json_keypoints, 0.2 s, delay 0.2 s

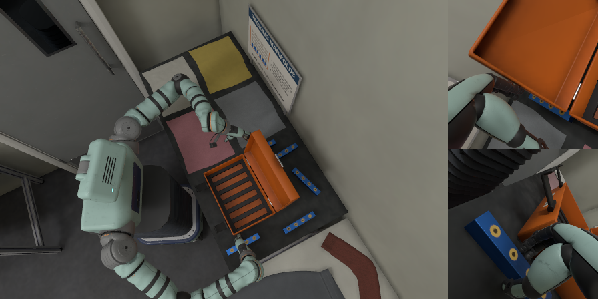R 516 -239 22, 16 7 -99, -41 91 0, 40, tips 13 13 104, 18 66 105, 3 65 105. L 527 192 194, 0 0 -100, -100 0 0, 81, tips 13 10 103, 18 -89 104, 3 -89 105. Base. Camera 524 -245 1319, -5 33 -94, 100 -6 -7
{"right": {"points": [497.1, -248.1, 139.7, 528.1, -266.5, 21.4, 503.3, -211.9, 21.6], "thumb": [12.9, 12.9, 104.2], "index": [17.6, 66.2, 105.2], "middle": [3.5, 64.5, 105.2]}, "left": {"points": [527.3, 191.9, 314.1, 476.7, 192.0, 194.2, 577.3, 192.1, 194.0], "thumb": [12.7, 10.3, 103.3], "index": [17.8, -89.0, 104.3], "middle": [3.4, -89.5, 105.3]}, "base": [0.0, 0.0, 0.000]}

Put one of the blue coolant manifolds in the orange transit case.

{"right": {"points": [496.4, -246.1, 139.7, 523.3, -255.5, 21.5, 507.2, -220.2, 21.4], "thumb": [13.0, 25.4, 104.2], "index": [17.6, 53.7, 105.2], "middle": [3.5, 53.1, 105.2]}, "left": {"points": [526.8, 192.7, 314.1, 476.4, 192.6, 194.1, 577.0, 192.8, 194.1]}}
